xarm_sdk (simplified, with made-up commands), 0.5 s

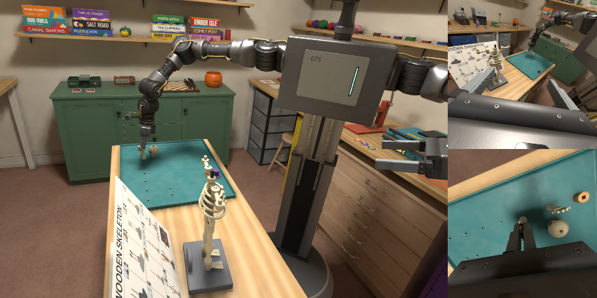R 279 -750 115, 10 -12 -99, -77 -64 0, 7. L 526 183 467, -13 -95 -28, -99 13 0, 110. Base. Camera 1179 77 726, -81 -36 -45, -44 89 8
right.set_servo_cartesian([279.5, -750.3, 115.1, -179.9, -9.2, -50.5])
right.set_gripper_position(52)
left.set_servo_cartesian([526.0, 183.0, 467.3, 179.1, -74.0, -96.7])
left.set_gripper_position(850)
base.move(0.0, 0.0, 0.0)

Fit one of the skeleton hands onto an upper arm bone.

right.set_servo_cartesian([278.8, -747.6, 115.8, -179.9, -8.7, -72.5])
right.set_gripper_position(0)
left.set_servo_cartesian([526.2, 183.1, 467.2, 179.1, -74.0, -96.7])
base.move(0.0, -0.2, 0.0)
